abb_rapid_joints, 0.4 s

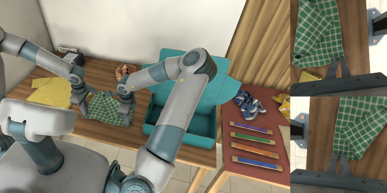R joints 125 18 -128 121 -69 53 -5, 480 -72 16, 0 0 -100, 100 0 0, 15. L joints 129 30 -134 126 108 -55 166, 479 169 18, -1 1 -100, -100 2 1, 15. Torso joints 529. Base. Camera -125 -287 840, 70 15 -70, 24 -97 3
T_ROB_R: MoveAbsJ [125.3,17.8,-128.1,121.0,-69.3,53.4,-5.4], vmax, fine, tool0;
T_ROB_R: g_MoveTo 15.0;
T_ROB_L: MoveAbsJ [128.6,29.9,-134.5,125.9,108.0,-54.9,165.9], vmax, fine, tool0;
T_ROB_L: g_MoveTo 15.0;
Set_torso [529.4];
Set_base [0.0,0.0,0.0];

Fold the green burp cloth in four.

T_ROB_R: MoveAbsJ [125.8,18.1,-127.5,120.5,-68.3,54.3,-6.3], vmax, fine, tool0;
T_ROB_R: g_MoveTo 22.0;
T_ROB_L: MoveAbsJ [127.5,31.8,-131.2,125.4,107.9,-58.4,149.1], vmax, fine, tool0;
T_ROB_L: g_MoveTo 22.0;
Set_base [0.0,0.1,0.0];
